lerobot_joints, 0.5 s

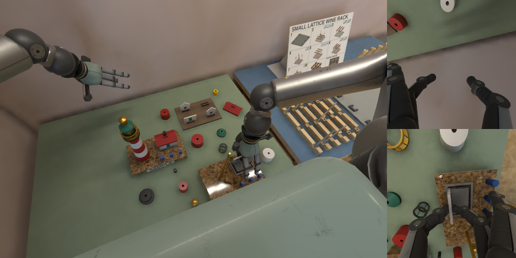R joints 88 65 -123 129 -64 -19 -32, 321 -307 873, -5 0 -100, -100 -2 5, 0, tips 0 -11 143, 23 78 145, 0 5 144, -23 78 145. L joints 91 28 -100 74 -49 -9 22, 763 115 1031, 51 -24 -83, 39 92 -2, 61, tips 0 40 145, 23 -98 133, 0 -39 147, -23 -96 135. Torso joints 819. Base. Head -21 57. Camera 121 -26 1532, 50 -19 -84, -36 -93 0
{"right_j1.pos": 88.3, "right_j2.pos": 65.4, "right_j3.pos": -122.7, "right_j4.pos": 128.9, "right_j5.pos": -64.0, "right_j6.pos": -19.2, "right_j7.pos": -32.0, "right_grip.pos": 0, "right_thumb_x.pos": 0.0, "right_thumb_y.pos": -11.1, "right_thumb_z.pos": 143.5, "right_index_x.pos": 23.0, "right_index_y.pos": 78.1, "right_index_z.pos": 145.2, "right_middle_x.pos": 0.0, "right_middle_y.pos": 5.5, "right_middle_z.pos": 144.1, "right_ring_x.pos": -23.0, "right_ring_y.pos": 78.0, "right_ring_z.pos": 145.2, "left_j1.pos": 90.8, "left_j2.pos": 28.5, "left_j3.pos": -99.9, "left_j4.pos": 74.0, "left_j5.pos": -48.7, "left_j6.pos": -8.8, "left_j7.pos": 21.6, "left_grip.pos": 49, "left_thumb_x.pos": 0.0, "left_thumb_y.pos": 40.1, "left_thumb_z.pos": 144.8, "left_index_x.pos": 23.0, "left_index_y.pos": -98.1, "left_index_z.pos": 133.1, "left_middle_x.pos": 0.0, "left_middle_y.pos": -38.9, "left_middle_z.pos": 146.9, "left_ring_x.pos": -23.0, "left_ring_y.pos": -95.5, "left_ring_z.pos": 135.2, "t1.pos": 819.1, "forward.pos": 0.0, "left.pos": 0.0, "turn_left.pos": 0.0, "pan.pos": -20.9, "tilt.pos": 57.2}

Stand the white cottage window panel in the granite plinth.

{"right_j1.pos": 88.0, "right_j2.pos": 65.3, "right_j3.pos": -122.8, "right_j4.pos": 128.7, "right_j5.pos": -63.7, "right_j6.pos": -19.5, "right_j7.pos": -32.2, "right_grip.pos": 0, "right_thumb_x.pos": 0.0, "right_thumb_y.pos": -10.1, "right_thumb_z.pos": 143.5, "right_index_x.pos": 23.0, "right_index_y.pos": 78.0, "right_index_z.pos": 145.3, "right_middle_x.pos": 0.0, "right_middle_y.pos": 4.4, "right_middle_z.pos": 144.1, "right_ring_x.pos": -23.0, "right_ring_y.pos": 77.7, "right_ring_z.pos": 145.4, "left_j1.pos": 90.8, "left_j2.pos": 28.5, "left_j3.pos": -99.9, "left_j4.pos": 74.0, "left_j5.pos": -48.7, "left_j6.pos": -8.8, "left_j7.pos": 21.6, "left_grip.pos": 48, "left_thumb_x.pos": 0.0, "left_thumb_y.pos": 40.2, "left_thumb_z.pos": 145.1, "left_index_x.pos": 23.0, "left_index_y.pos": -101.8, "left_index_z.pos": 129.5, "left_middle_x.pos": 0.0, "left_middle_y.pos": -38.8, "left_middle_z.pos": 147.0, "left_ring_x.pos": -23.0, "left_ring_y.pos": -99.5, "left_ring_z.pos": 131.6, "t1.pos": 819.1, "forward.pos": 0.0, "left.pos": 0.0, "turn_left.pos": 0.0, "pan.pos": -20.9, "tilt.pos": 57.2}
